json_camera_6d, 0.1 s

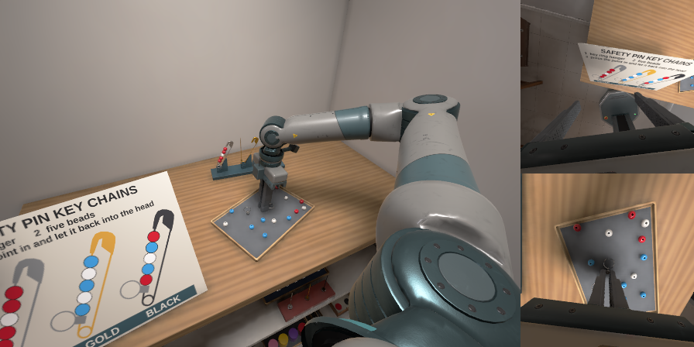R 10 104 788, -11 83 55, 44 54 -72, 9. L -405 92 259, 0 80 60, 67 -44 59, 128. Base. Head -48 37. Camera 1402, 0 -80 -60
{"right": {"position": [0.010, 0.104, 0.788], "rotation": [0.891, -0.166, 0.423, 0.441, 0.540, -0.717], "gripper": 0.009}, "left": {"position": [-0.405, 0.092, 0.259], "rotation": [-0.740, -0.405, 0.538, 0.673, -0.444, 0.592], "gripper": 0.128}, "base": [0.000, 0.000, 0.000], "head": [-0.831, 0.643]}

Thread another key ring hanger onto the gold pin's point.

{"right": {"position": [0.010, 0.075, 0.769], "rotation": [0.962, -0.069, 0.264, 0.253, 0.582, -0.773], "gripper": 0.008}, "left": {"position": [-0.404, 0.092, 0.259], "rotation": [-0.740, -0.406, 0.537, 0.673, -0.445, 0.591], "gripper": 0.128}, "base": [0.000, 0.000, 0.000], "head": [-0.830, 0.643]}
